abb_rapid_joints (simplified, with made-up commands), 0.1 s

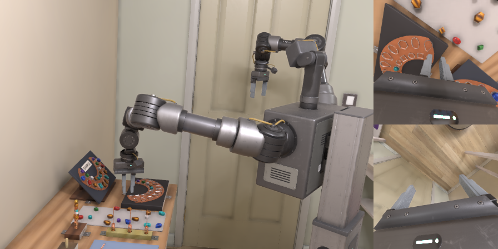R joints -24 147 28 86 -83 50 116, 479 -445 384, 0 0 -100, 0 100 0, 110. L joints 104 37 -121 84 -69 14 102, 581 351 61, 0 0 -100, 57 82 0, 19. Torso joints 690. Base. Camera -429 1326 670, 59 -77 -23, -78 -62 7
T_ROB_R: MoveAbsJ [-24.1,146.6,27.7,86.4,-82.8,50.3,116.4], v10, fine, tool0;
T_ROB_R: g_MoveTo 110.0;
T_ROB_L: MoveAbsJ [104.4,36.6,-120.6,84.2,-69.3,13.8,101.9], v10, fine, tool0;
T_ROB_L: g_MoveTo 19.3;
Set_torso [690.3];
Set_base [0.0,0.0,0.0];

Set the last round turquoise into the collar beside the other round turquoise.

T_ROB_R: MoveAbsJ [-24.1,146.6,27.7,86.5,-82.7,50.2,116.5], v10, fine, tool0;
T_ROB_L: MoveAbsJ [105.5,40.8,-124.3,79.6,-68.3,15.9,94.5], v400, fine, tool0;
Set_base [0.3,0.0,0.0];
